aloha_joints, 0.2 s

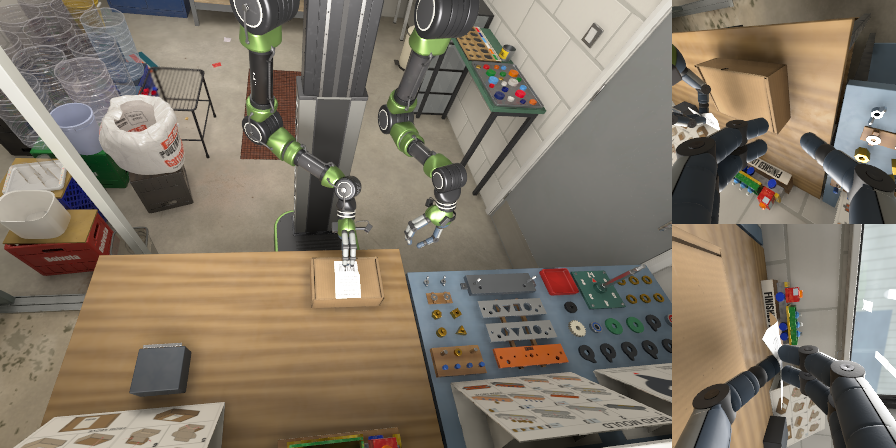R joints -49 -11 97 -35 -64 63, 485 -11 962, 98 -8 -17, 17 -1 98, 0, tips 0 -11 146, 12 3 144, -12 3 145. L joints 10 -15 121 -5 -83 -102, 439 216 985, 30 -52 -80, 23 85 -46, 30, tips 0 24 145, 12 -23 147, -12 -23 147. Torso joints 767. Base. Camera 921 -222 1853, -54 18 -82, 14 98 12
[0.179, -0.258, 2.114, -0.085, -1.446, -1.774, 0.24, 0.000, 0.024, 0.145, 0.012, -0.023, 0.147, -0.012, -0.023, 0.147, -0.856, -0.200, 1.695, -0.617, -1.121, 1.104, 0.00, 0.000, -0.011, 0.146, 0.012, 0.003, 0.144, -0.012, 0.003, 0.145, 0.767, 0.000, 0.000, 0.000]

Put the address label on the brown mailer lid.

[0.179, -0.257, 2.114, -0.085, -1.446, -1.774, 0.24, 0.000, 0.024, 0.145, 0.012, -0.023, 0.146, -0.012, -0.023, 0.146, -0.947, -0.224, 1.671, -0.650, -1.119, 1.209, 0.00, 0.000, -0.008, 0.145, 0.012, -0.001, 0.143, -0.012, -0.001, 0.144, 0.767, 0.000, 0.000, 0.000]
